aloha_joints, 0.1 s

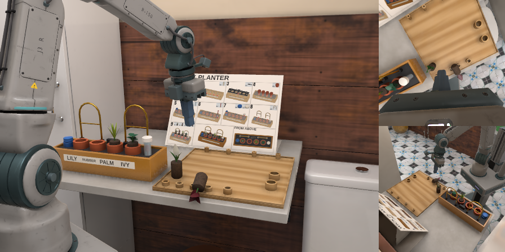R joints -24 11 -27 110 7 50 -4, 527 6 187, 17 0 -98, -2 -100 0, 0. Torso joints 492. Camera -190 -641 427, 72 65 -25, 67 -75 -2
[-0.422, 0.198, -0.463, 1.912, 0.120, 0.879, -0.074, 0.00, 0.492]

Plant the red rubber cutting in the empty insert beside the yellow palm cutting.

[-0.393, 0.168, -0.457, 1.941, 0.133, 0.853, -0.177, 0.00, 0.492]
